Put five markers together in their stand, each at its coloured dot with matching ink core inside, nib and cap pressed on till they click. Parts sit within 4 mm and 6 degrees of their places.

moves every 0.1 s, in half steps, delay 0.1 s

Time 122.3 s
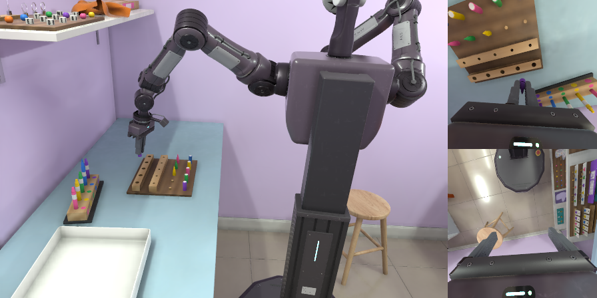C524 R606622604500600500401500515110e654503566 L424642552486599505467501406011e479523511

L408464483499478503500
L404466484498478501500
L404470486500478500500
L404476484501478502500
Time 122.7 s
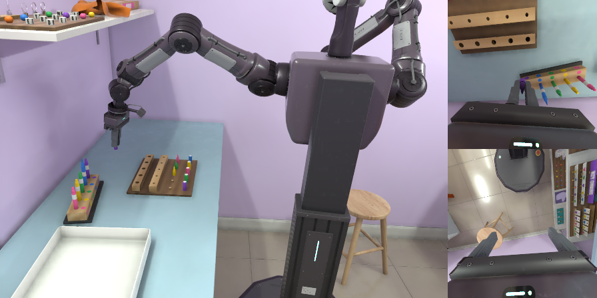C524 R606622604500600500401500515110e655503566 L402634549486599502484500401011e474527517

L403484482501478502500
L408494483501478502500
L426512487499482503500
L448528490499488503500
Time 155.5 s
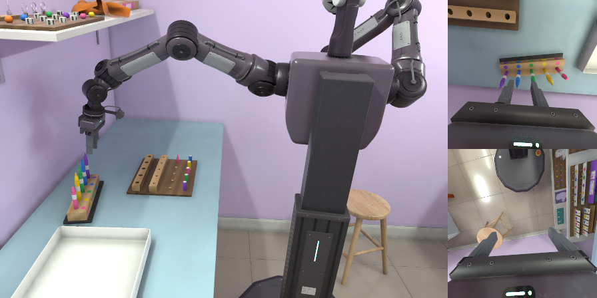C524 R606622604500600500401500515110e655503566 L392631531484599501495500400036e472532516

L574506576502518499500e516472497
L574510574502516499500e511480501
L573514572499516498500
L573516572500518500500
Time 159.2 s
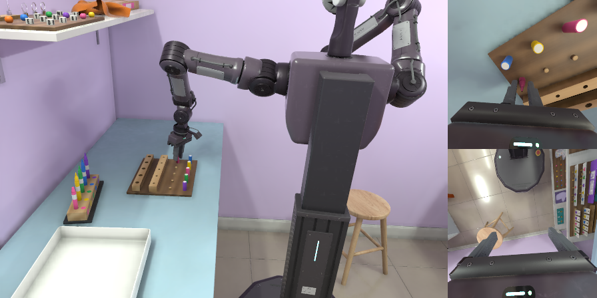C524 R606622604500600500401500515110e654503566 L457673601488599509444500417022e464549542

hold
hold
L501498497501500502478
hold
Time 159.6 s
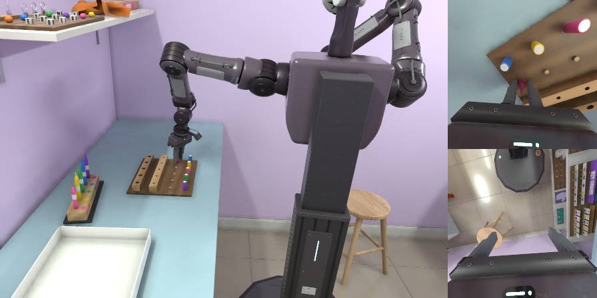C524 R606622604500600500401500515110e655502566 L457673601488599509444500417022e464550542

hold
hold
hold
hold
L501494497
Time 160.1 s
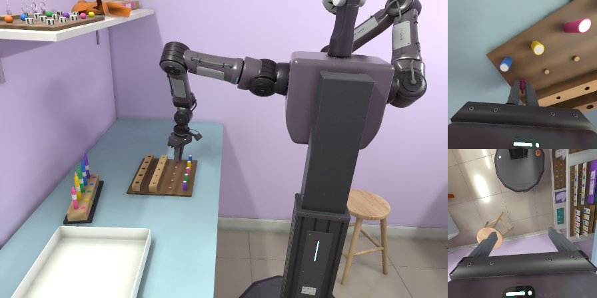C524 R606622604500600500401500515110e655503566 L457673601487599509444500417011e464550542

L501478497
L501458497500498500500
L492444488
L477436476500496500500
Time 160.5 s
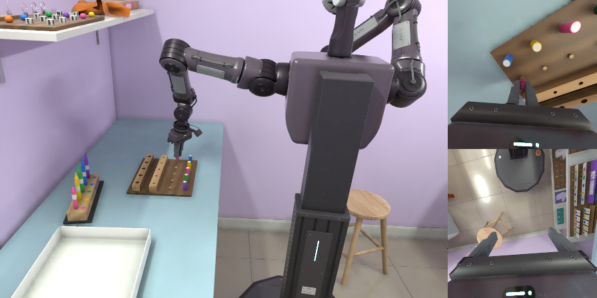C524 R606622604500600500401500515110e655503566 L457667600487599509445500417011e464547540

L461436458500492500500
L447442444500488500500
L438450436500488500500
L436458431500488500500
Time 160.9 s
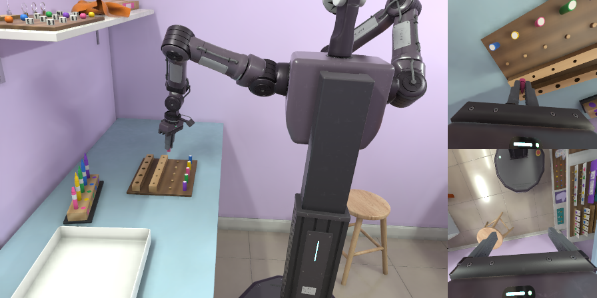C524 R606622604500600500401500515110e655503566 L447654591486599508450500413011e467536531

L436462429500486500500
L435464427500486500500
L438466424500486500500
L438468422500486500500
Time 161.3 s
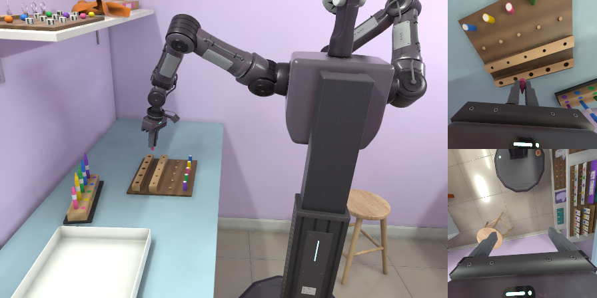C524 R606622604500600500401500515110e654503566 L432646575486599506460500409011e472528523

L439470421500486500500
L441470421500486500500
L443472420500486500500
L444474417500486500500
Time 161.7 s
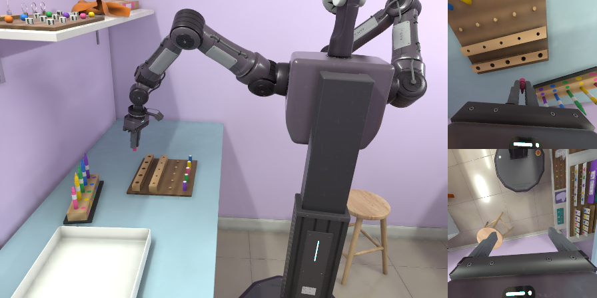C524 R606622604500600500401500515110e655503566 L419639557486599505470500405011e476524517

L446474415498486501500
L448474414498486501500
L450476414501486502500
L449478412501486502500
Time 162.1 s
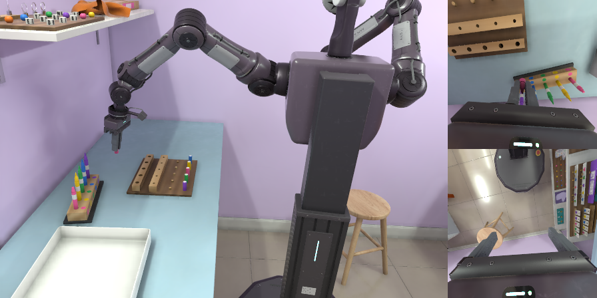C524 R606622604500600500401500515110e655503566 L406634539485599503480500402011e478523513

L451480411500486500500
L455484410500486500500
L456488407500486500500
L456492407500486500500
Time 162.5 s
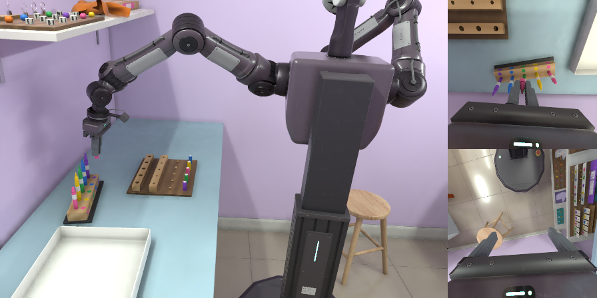C524 R606622604500600500401500515110e655503566 L395630518485599502491500400011e477526510

L458500409499486503500
L462510412499486503500
L471524427500490500500
L480536448500494500500
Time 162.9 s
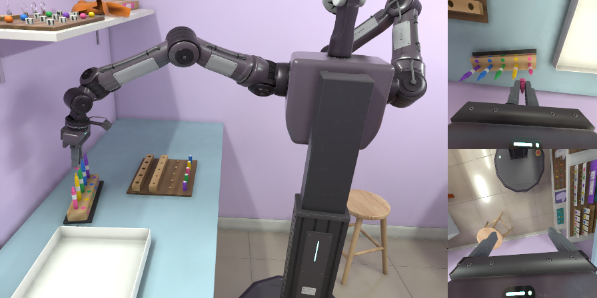C524 R606622604500600500401500515110e655503566 L386632499485599500502500400011e473535509

L490532472
L499520492
L503510497500498500500
L506504498500498500500
